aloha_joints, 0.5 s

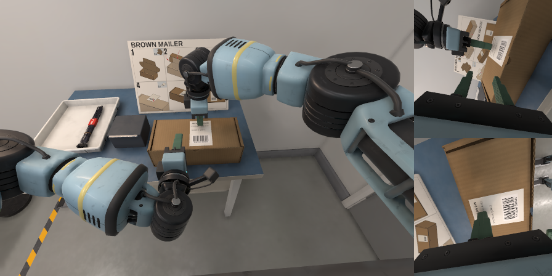R joints 122 -1 -108 51 -79 76 -39, 634 -10 117, 9 -1 -100, -100 1 -9, 0. L joints 105 20 -112 125 -8 -105 18, 507 52 146, 98 -2 -20, -20 0 -98, 45. Torso joints 403. Base. Camera 194 -5 525, 66 -4 -75, -7 -100 0
[1.834, 0.356, -1.956, 2.178, -0.146, -1.830, 0.320, 0.41, 2.131, -0.009, -1.888, 0.898, -1.376, 1.329, -0.678, 0.00, 0.403, 0.000, 0.000, 0.000]

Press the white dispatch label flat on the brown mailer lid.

[1.947, 0.690, -2.001, 2.396, -0.168, -1.705, 0.306, 0.64, 2.136, 0.056, -1.913, 1.092, -1.407, 1.279, -0.553, 0.00, 0.404, 0.000, 0.000, 0.000]
